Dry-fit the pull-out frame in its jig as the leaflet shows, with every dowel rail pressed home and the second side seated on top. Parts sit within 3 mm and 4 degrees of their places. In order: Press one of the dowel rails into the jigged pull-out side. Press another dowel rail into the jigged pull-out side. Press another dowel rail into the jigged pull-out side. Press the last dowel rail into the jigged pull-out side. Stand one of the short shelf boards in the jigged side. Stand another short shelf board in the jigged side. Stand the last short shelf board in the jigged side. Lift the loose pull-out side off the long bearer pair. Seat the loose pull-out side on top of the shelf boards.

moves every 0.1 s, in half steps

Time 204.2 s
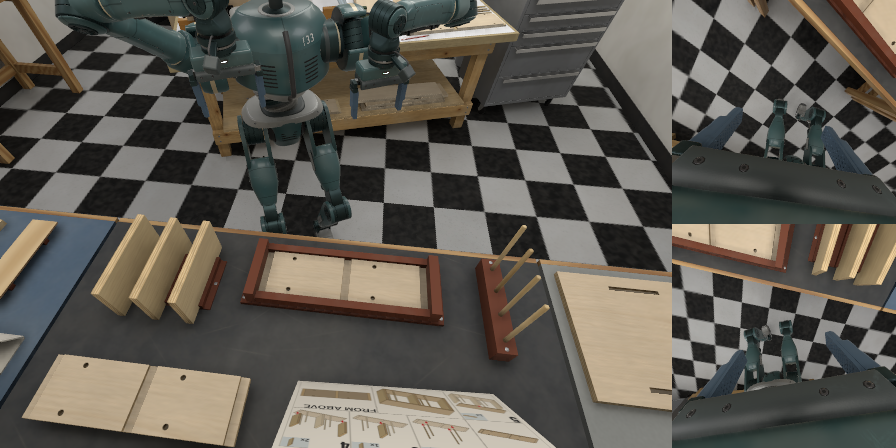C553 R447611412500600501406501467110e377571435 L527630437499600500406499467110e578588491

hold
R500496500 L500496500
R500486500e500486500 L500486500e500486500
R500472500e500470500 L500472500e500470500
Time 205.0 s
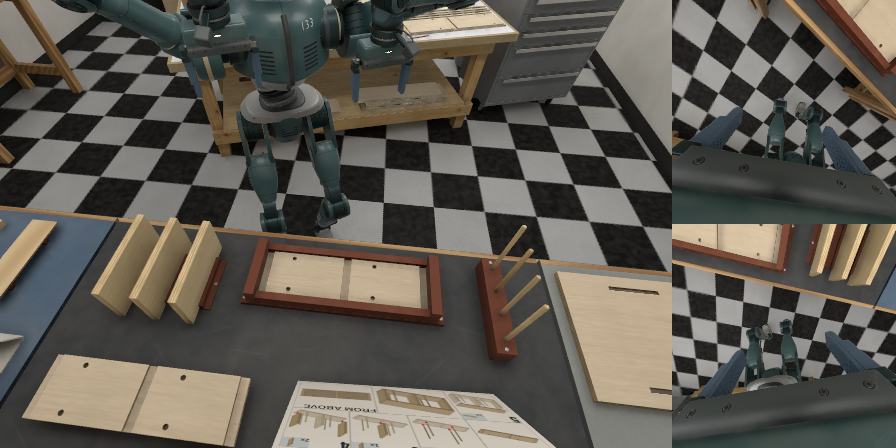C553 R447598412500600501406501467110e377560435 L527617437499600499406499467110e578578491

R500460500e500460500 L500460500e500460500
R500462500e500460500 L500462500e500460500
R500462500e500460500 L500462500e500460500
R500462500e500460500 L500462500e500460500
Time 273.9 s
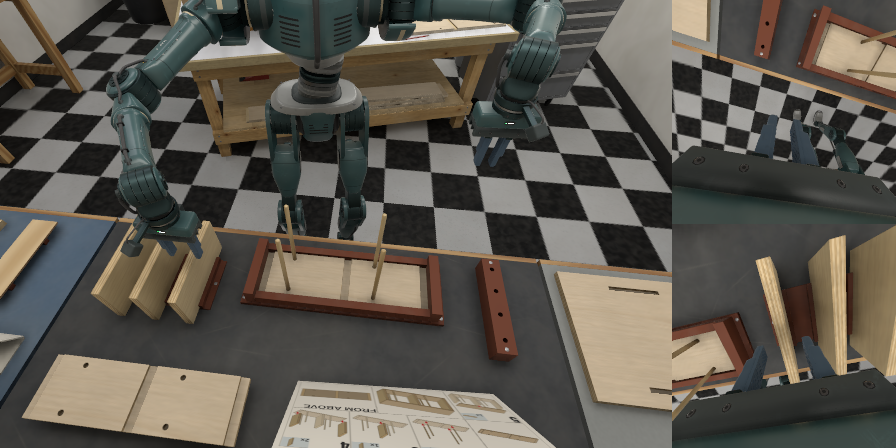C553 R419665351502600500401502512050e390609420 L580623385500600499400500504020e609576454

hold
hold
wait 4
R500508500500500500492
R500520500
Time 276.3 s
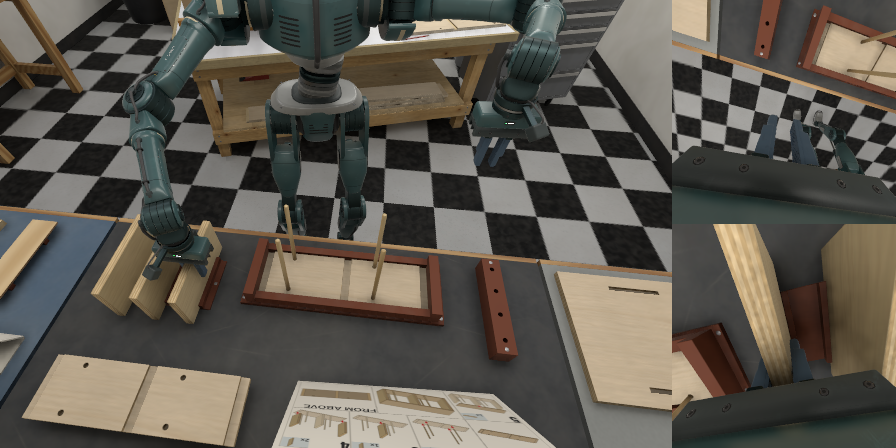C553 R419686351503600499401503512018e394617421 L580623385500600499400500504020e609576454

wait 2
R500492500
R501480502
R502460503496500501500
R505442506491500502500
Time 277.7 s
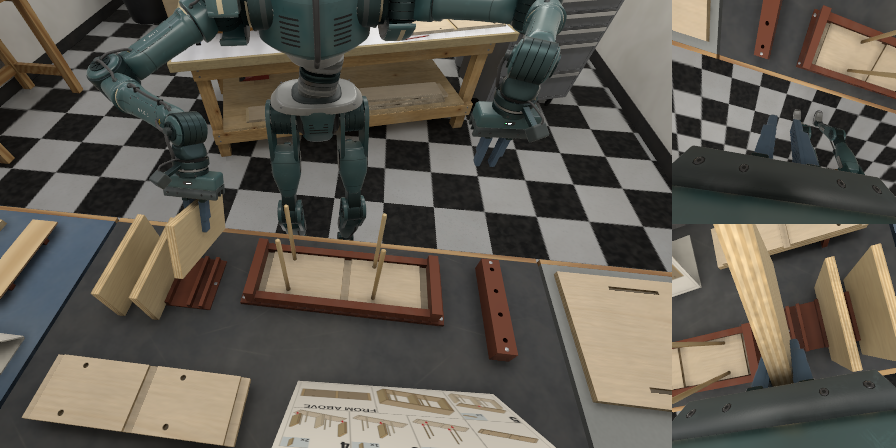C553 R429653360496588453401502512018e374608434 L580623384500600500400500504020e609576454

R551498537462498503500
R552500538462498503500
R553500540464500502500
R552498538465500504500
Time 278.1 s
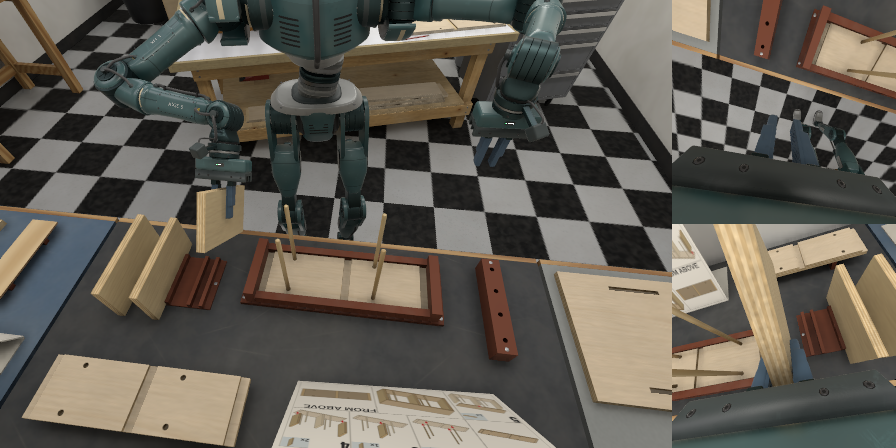C553 R440653369494571430401503511018e374614437 L580623384500600499400500504020e609576454

R552498538464500505500
R552498538461500505500
R553498540461500505500e538546491
R551496541462500503500
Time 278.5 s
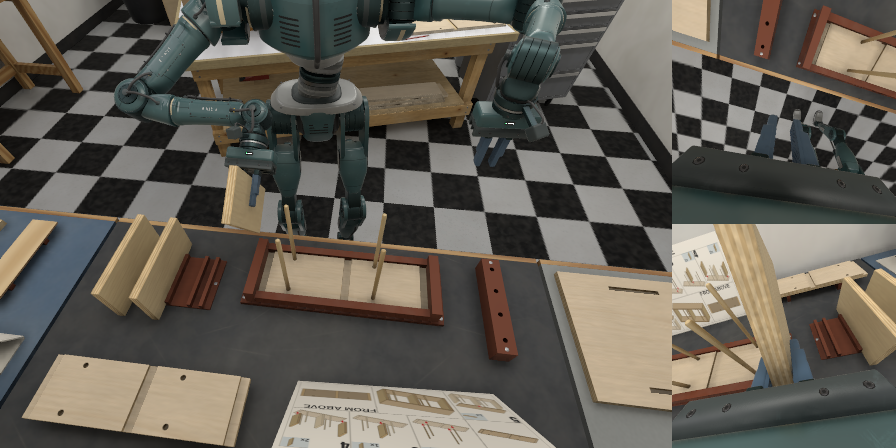C553 R452653378491549413401502511018e382624436 L580623384500600499400500504020e609576454

R551496541462498503500
R553498540462500503500
R560498532465500504500
R568498524470500503500
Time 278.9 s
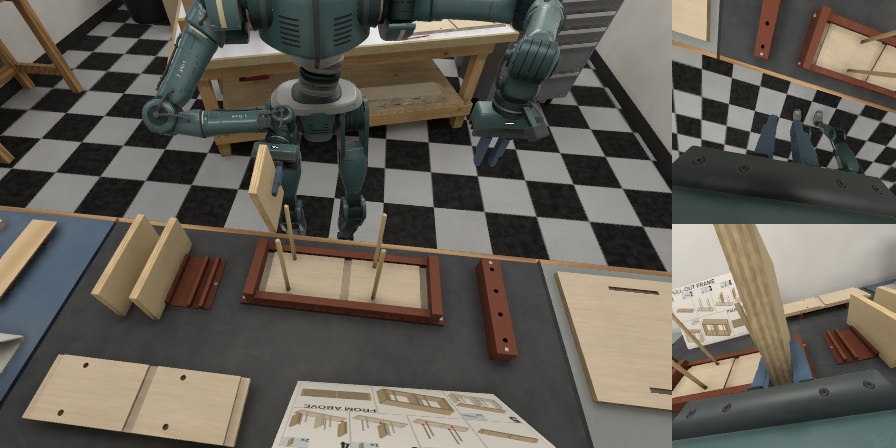C553 R464653387490523403401502511018e394636435 L580623384500600499400500504020e609576454

R582502508477500503500e580560512
R595506496484498502500e589568531
R598508483488498501500e594554524
R595508470491498502500e594526501
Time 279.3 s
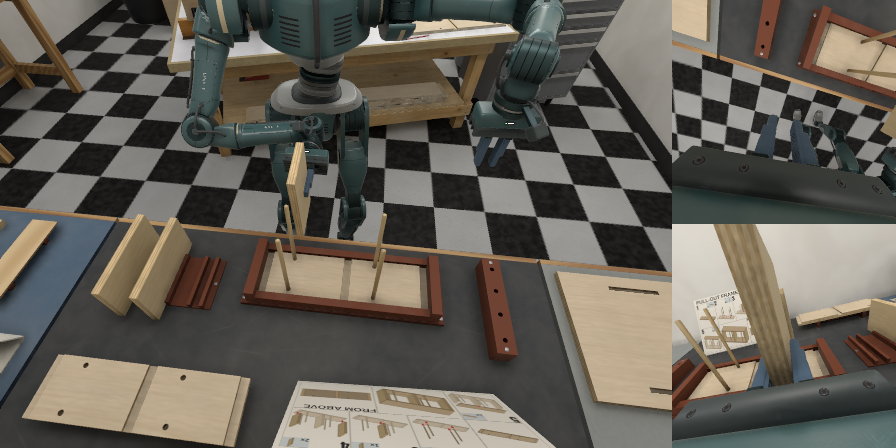C553 R483655386490509401401502511018e413648439 L580623385500600499400500504020e609576454

R585508450493498500500e586504485
R575508433e576492478
R563508417e568484474
R554506406e562476473
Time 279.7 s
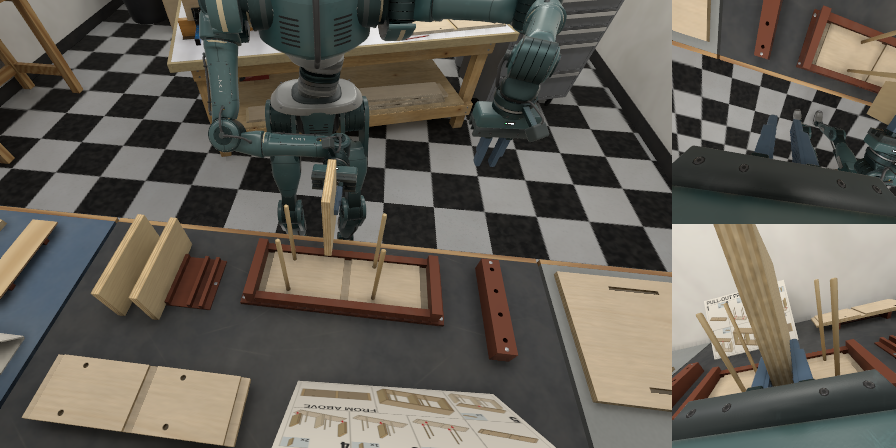C553 R500657373490506401401502510018e431648435 L580623384500600499400500504020e609576454

R546506405500500500500e559472472
R539506413e555472476
R526508428e542476483
R513508445e529482488
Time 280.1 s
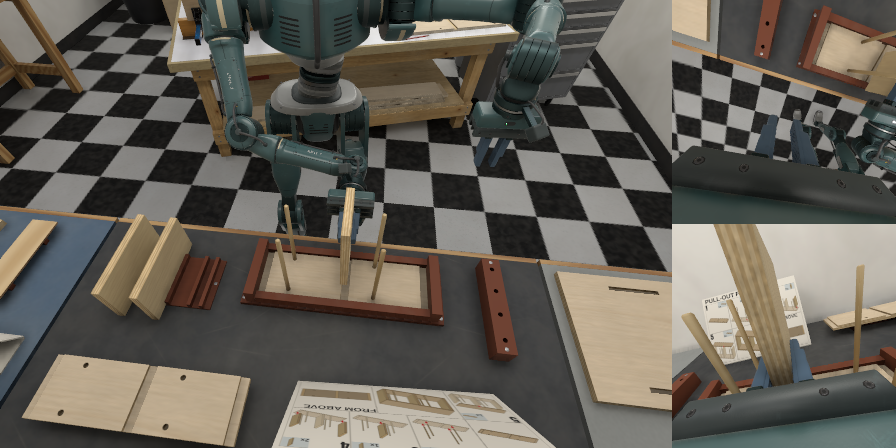C553 R509659355489506401401502511018e443642430 L580623384500600499400500504020e609575454

R505506466500498500500e514488492
R498502481
R498500491
hold
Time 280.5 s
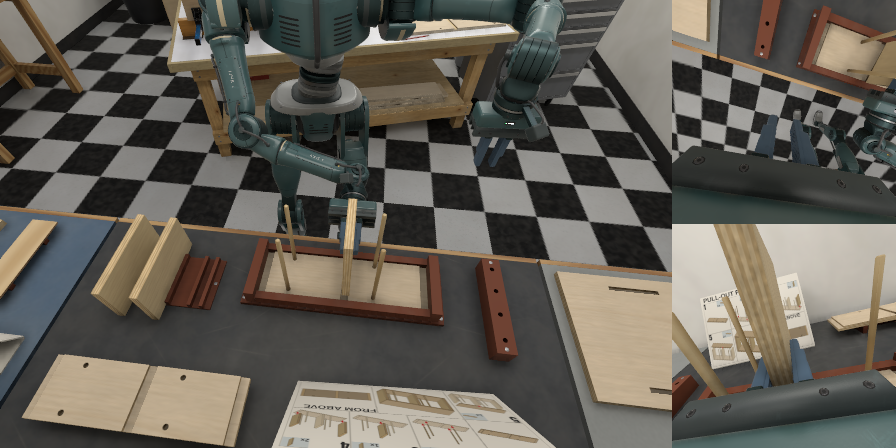C553 R509661350490507401401502510018e445641429 L580623384500600499400500504020e609575454

hold
hold
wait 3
R500500500
R499504498
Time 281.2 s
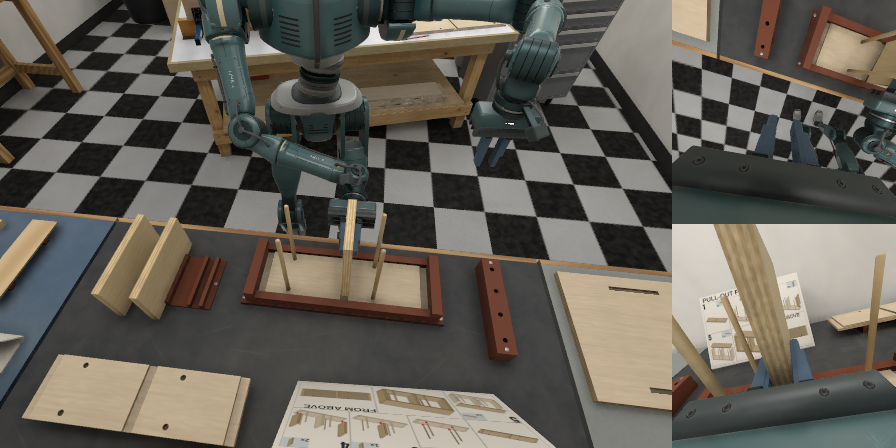C553 R509661350490507401401502510018e445641429 L580623384500600499400500504020e609575454

R499510498
R500514500500502500500
R499514498
R498512497
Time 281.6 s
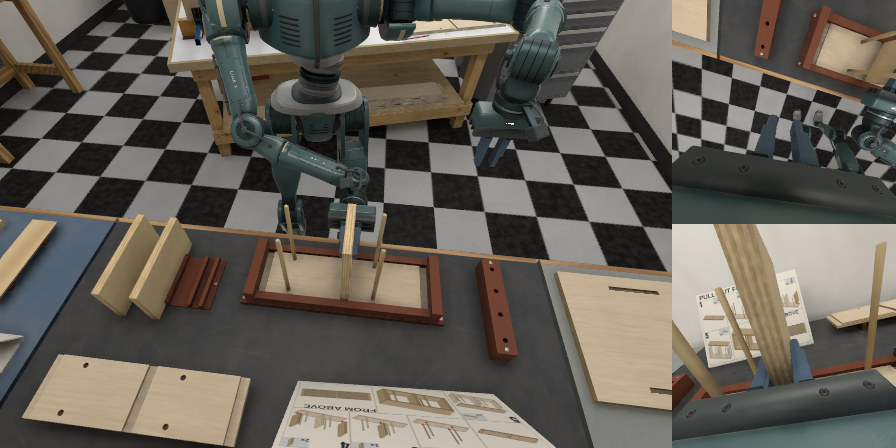C553 R509664349489507401401502511018e447641430 L580623384500600499400500504020e609575454

R499510496498500501500
R500506497
R500504500496500501500
R498506501493500500500
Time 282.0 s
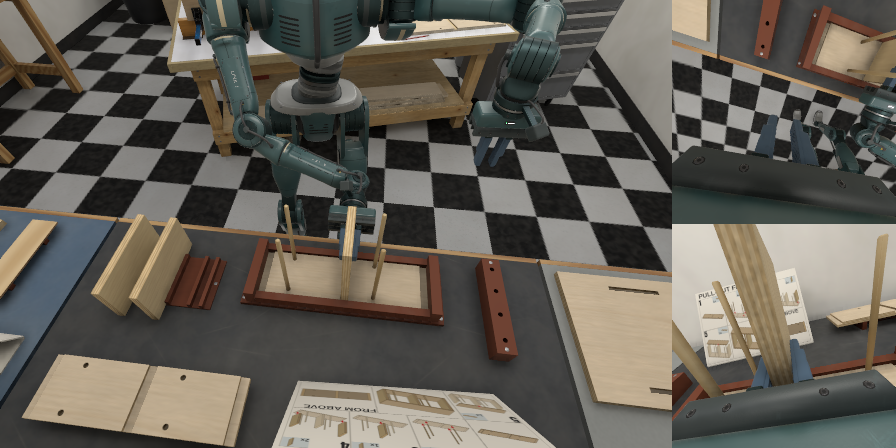C553 R509666349489506401401501511018e448641431 L580623385500600499400500504020e609575454

R498508501493500500500
R498510501493500500500
R498510501
R499512498
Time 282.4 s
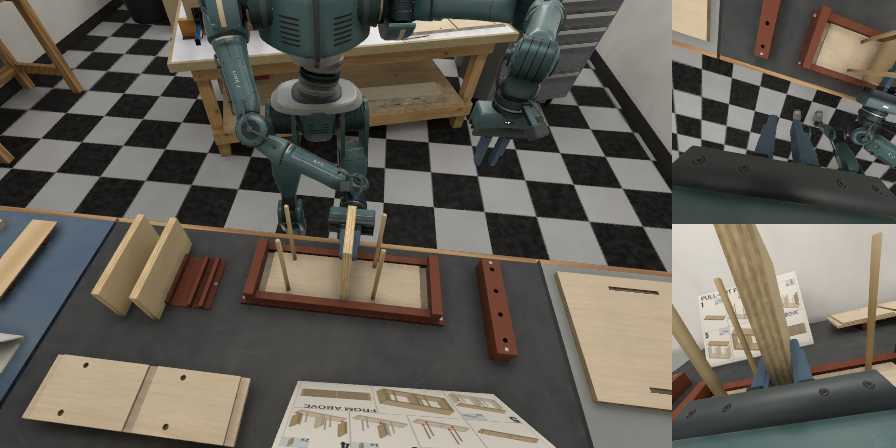C553 R509667350489502401401501511018e449642432 L580623385500600499400500504020e609575454

R499512498497500500500
R499512498
hold
hold
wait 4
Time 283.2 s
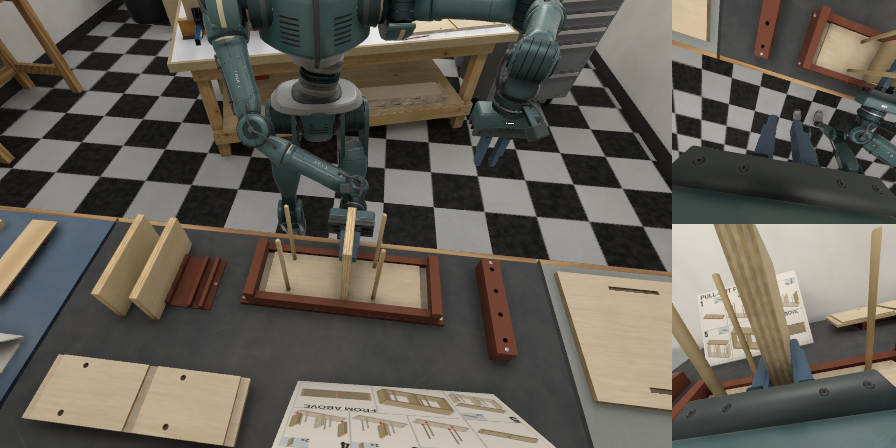C553 R509669350489502401401501511018e450642432 L580623385500600499400500504020e609575454

R499500498499500498522
hold
hold
hold
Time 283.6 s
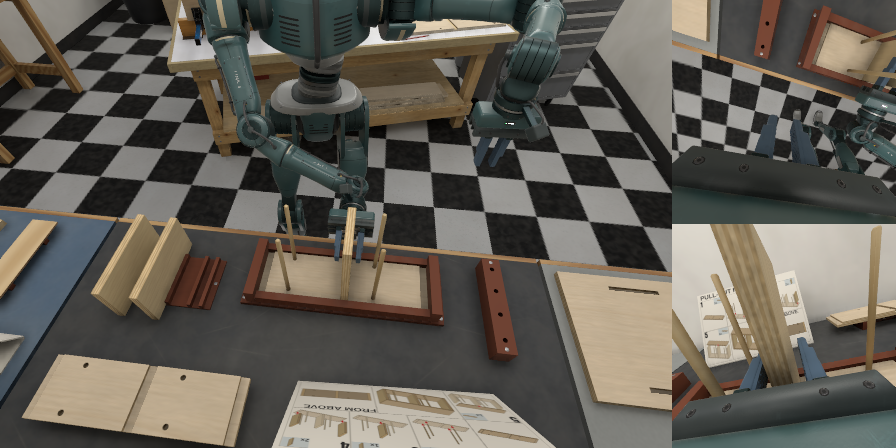C553 R509669350489501401401502511040e450642432 L580623384500600499400500504020e609575454

R501500502
hold
R501500502
R502500509
R501500522
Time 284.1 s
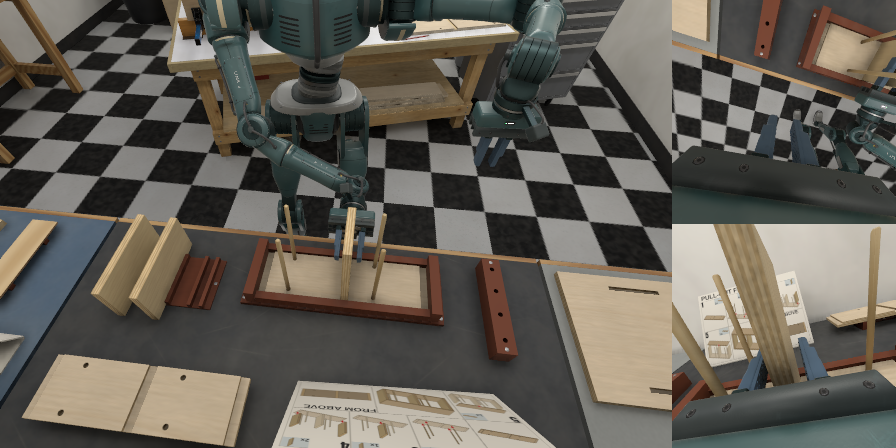C553 R509669351489501401401502511040e450642433 L580623384500600499400500504020e609575454

R503502540
R504500558
R499500568503500500500e475520514
R489498571506500501500e465520514
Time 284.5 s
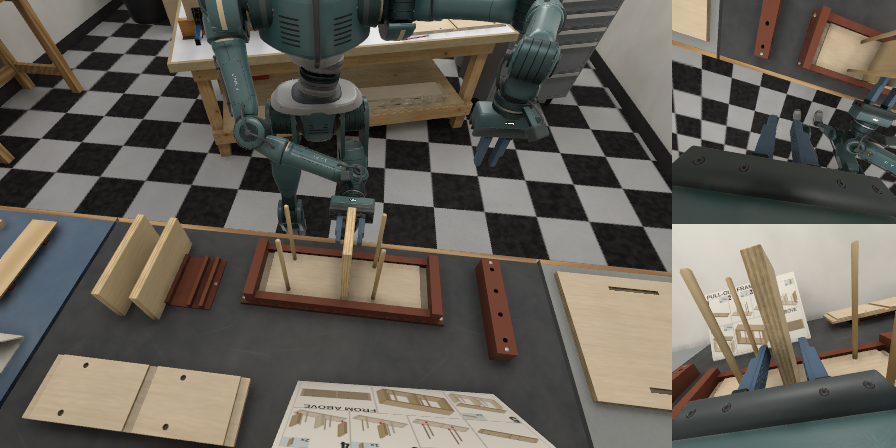C553 R509668363489502401401502511040e445646436 L580623385500600499400500504020e609576454

R466496561512500499500e446520511
R443492544516500498500e426516506
R419488529522502499500e408508502
R403486518526502498500e397498503
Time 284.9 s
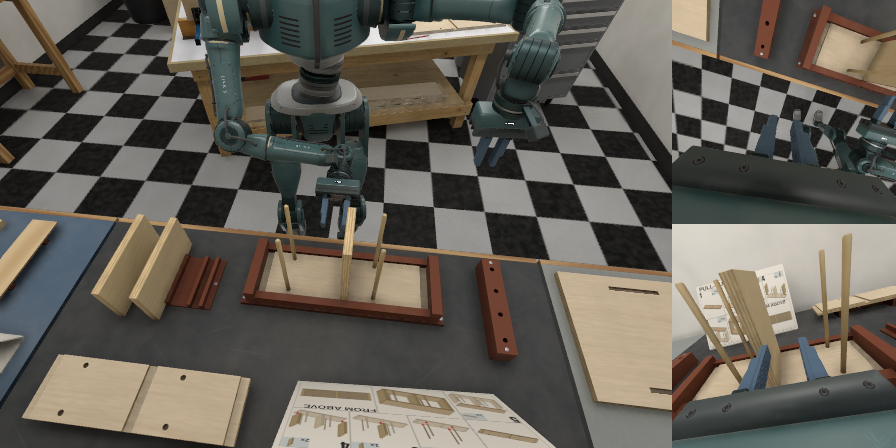C553 R498667373489514402401501511040e430649437 L580623384500600499400500504020e609576454

R395484514528500497500e392490507
R395484514528500497500e394484510
R397484513529502498500e398478512
R397484510529502498510e402470514
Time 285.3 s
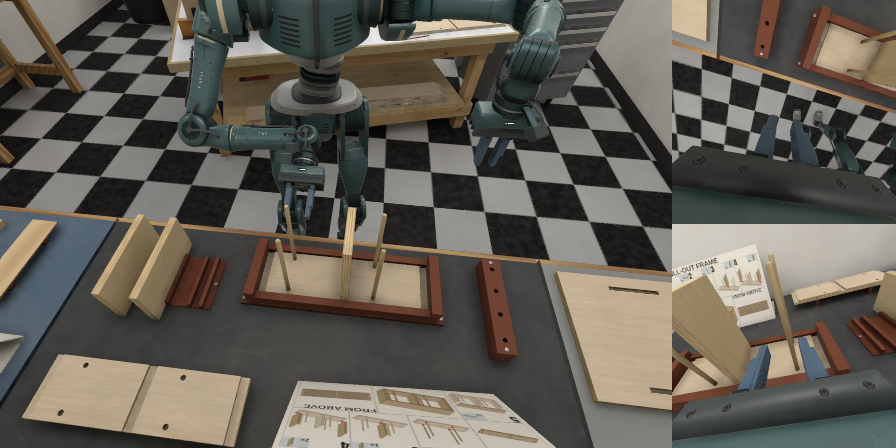C553 R476663377490535407401501511040e406646439 L580623385500600499400500504020e609576454

R401488505530502497500e408462515
R406492496532500496500e415456514
R412496484533500497500e426452508
R418502475535500496500e438450504
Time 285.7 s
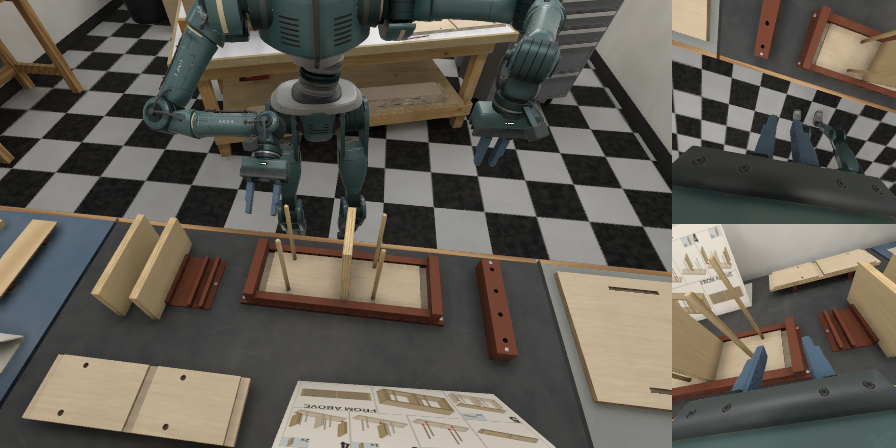C553 R455661376492556417401501511050e387637442 L580623385500600499400500504020e609576454

R424504470538502497500e447450503
R424504470538502497500e457450500
R424506470538500497500e462452499
R424506470538500497500
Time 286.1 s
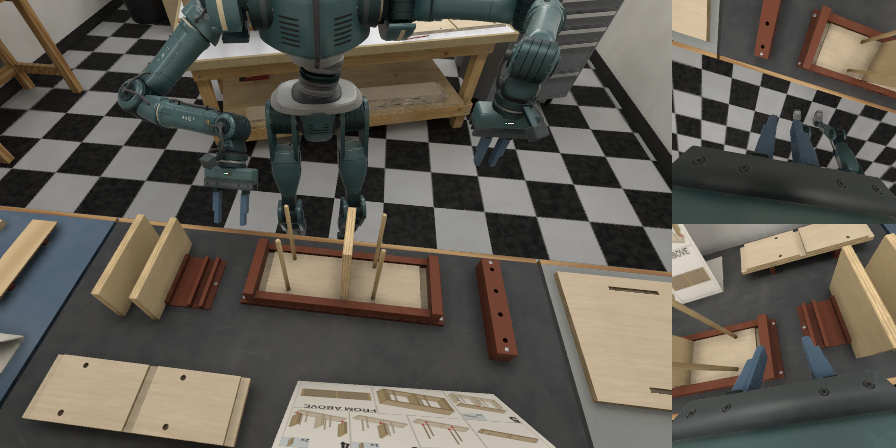C553 R438662369494577436401501511050e377626442 L580623385500600499400500504020e609576454

R426502468538500497500
R425502471536500495500
R425502471536500495500
R425502471538500497500
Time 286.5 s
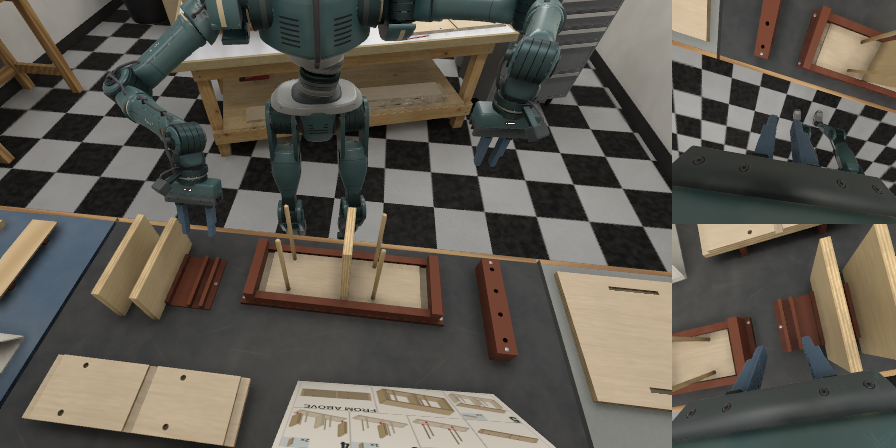C553 R424662363497590456401502511050e374619440 L580623385500600499400500504020e609576454

R427500473538500497500
R428498472536502495500
R431498472535502496500
R437502477530500497500
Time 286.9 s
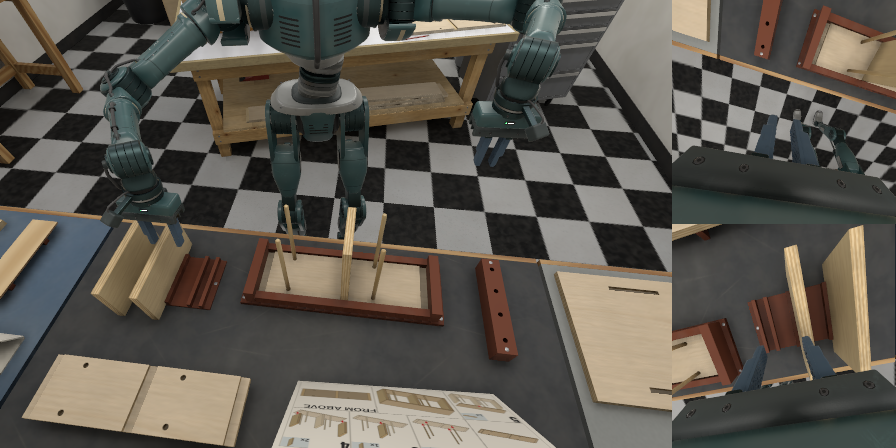C553 R406662356501599486401503512050e378615433 L580623385500600499400500504020e609576454

R452506484522500499500
R469510489514500499500
R482510493508500501500
R492508496
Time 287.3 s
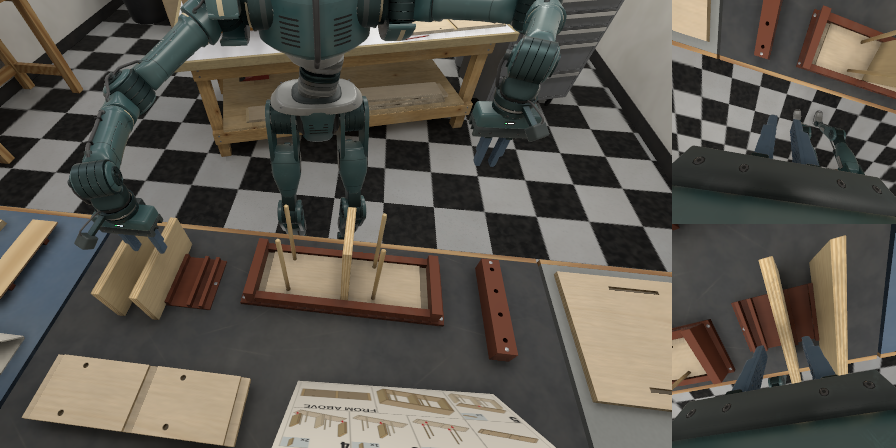C553 R398664353503600499401503512050e383613427 L580623384500600499400500504020e609576454

hold
R500502500
hold
hold
hold
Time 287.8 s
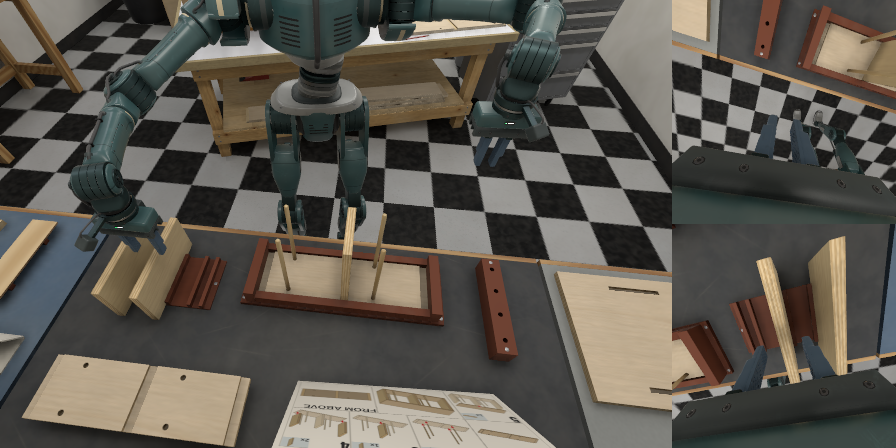C553 R398664353502600499401502512050e383613427 L580623384500600499400500504020e609576454

hold
hold
R500510500500500500492
R500520500
R500538500
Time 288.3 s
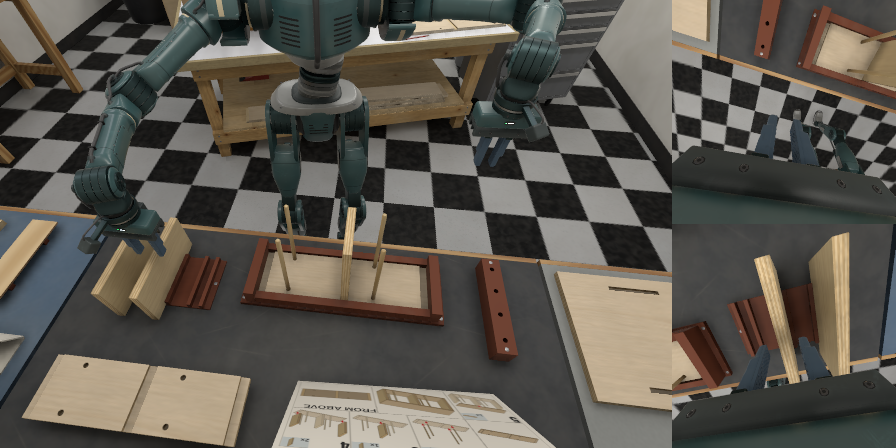C553 R398668353502600499401502512042e383614427 L580623385500600499400500504020e609576454

R500552500
R500562500
R500564500
R502556499
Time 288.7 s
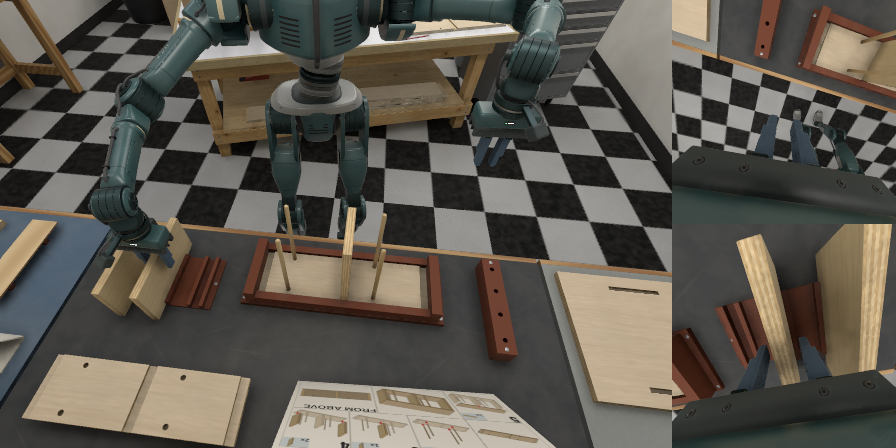C553 R398681353502600499401502512042e386618428 L580623384500600499400500504020e609576454

R500544500
R500526500
R500514500
R499506498
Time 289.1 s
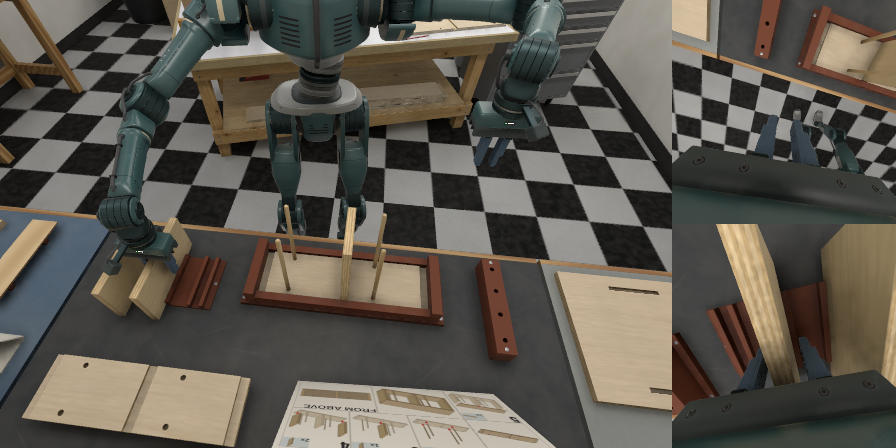C553 R398687353502600499401502512042e388621427 L580623385500600499400500504020e609576454

hold
R500500500
R500500500500500500460
R500500500502500499460
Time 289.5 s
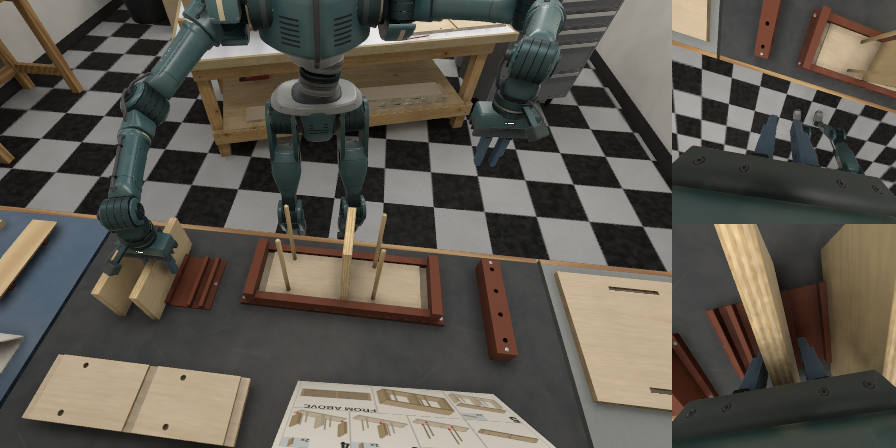C553 R398687353502600499401502512034e388621427 L580623385500600499400500504020e609576454

R500500500500500500462
hold
R500500500500500500500
R500500500
hold
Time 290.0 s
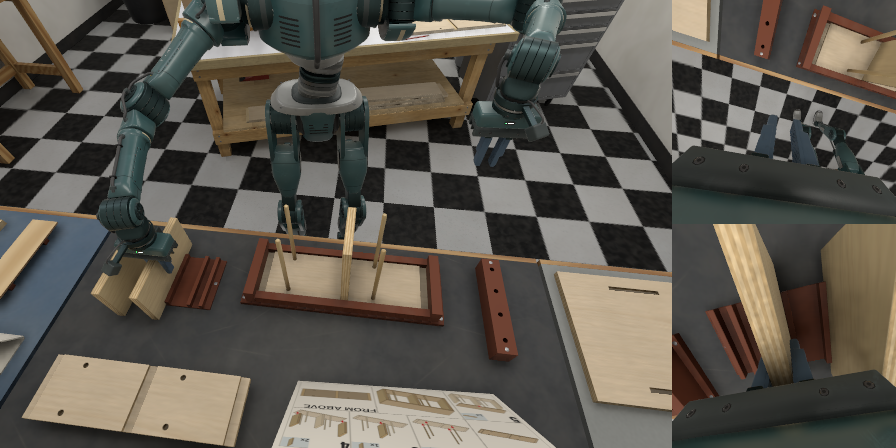C553 R398687353502600499401502512018e388621427 L580623385500600499400500504020e609576454

hold
R500492500e494490499
R501482502
R501462502497500500500
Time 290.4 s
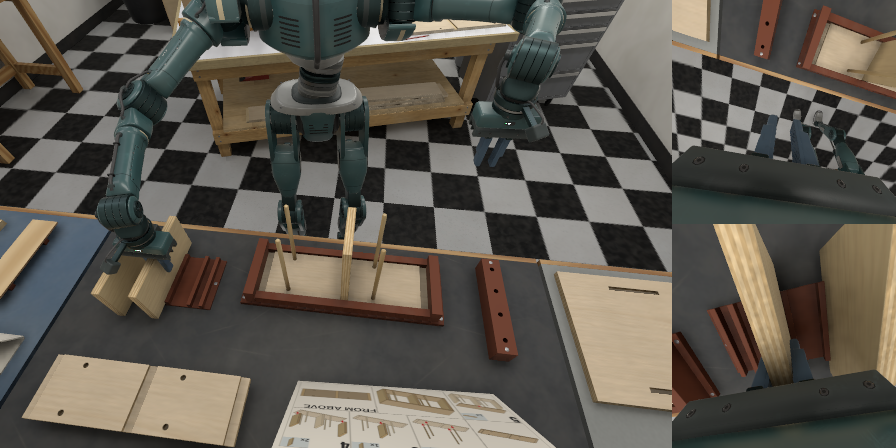C553 R398684353502600499401502512018e387619427 L580623384500600499400500504020e609576454

R504444505492500499500
R508428511484500502500
R513422518477500503500
R517418519470500503500
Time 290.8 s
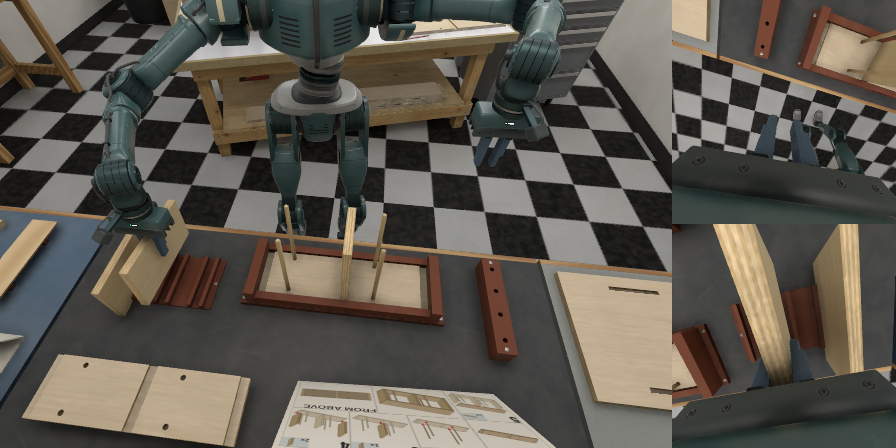C553 R400668356500599484401502512018e378616434 L580623384500600499400500504020e609576454

R520416520467500503500
R525426516465500504500
R531442511465500504500
R542464503465500504500
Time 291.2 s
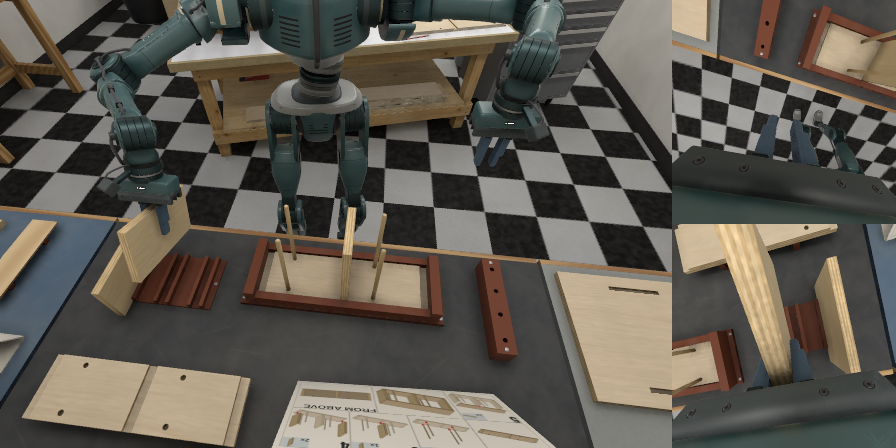C553 R406654359497591459401502512018e368613444 L580623384500600499400500504020e609576454

R550480497462500503500
R555492493462500503500
R558498491465500504500
R561500491465498504500
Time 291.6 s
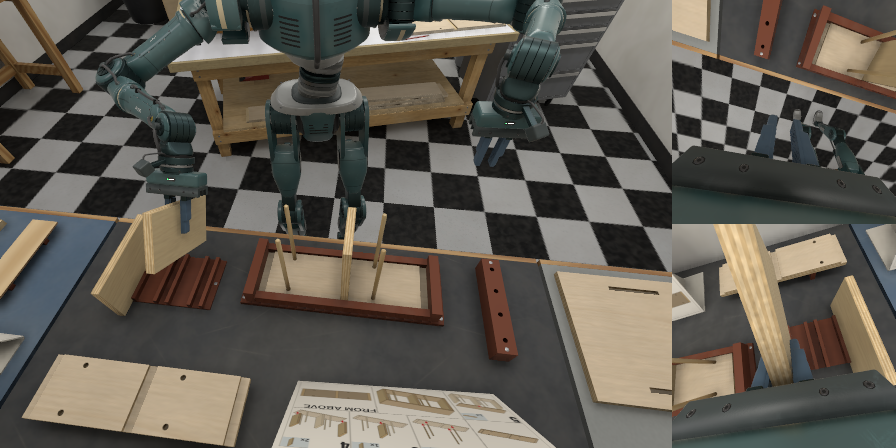C553 R418652357493576435401502512018e369616446 L580623384500600499400500504020e609576454

R560498492462498503500
R558496494462500503500e522534496
R561496494462500503500e528538494
R561496494462500503500e534544495
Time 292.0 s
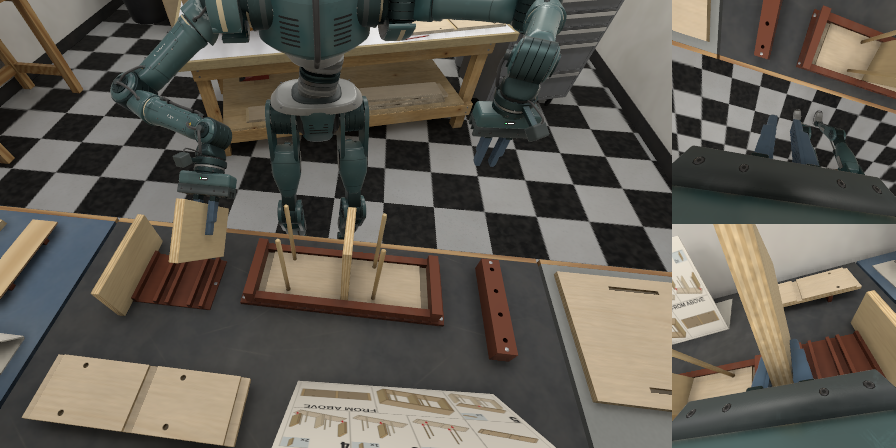C553 R431652356492555417401502511018e374624445 L580623384500600499400500504020e609576454

R558496494464500505500
R558494494464500505500
R559494495462500503500
R558496496465498504500
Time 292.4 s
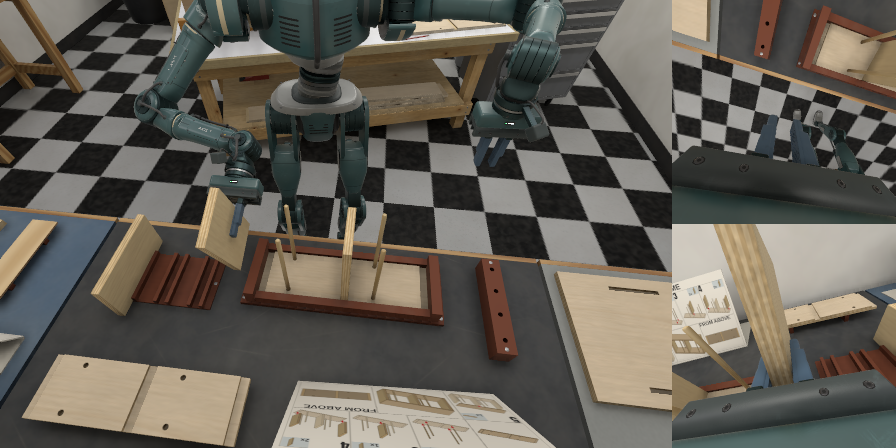C553 R444652354490530405401502511018e384635444 L580623384500600499400500504020e609576454

R553498497468500504500
R549504498472500503500
R544512502477500503500e538524497
R535514503484500502500
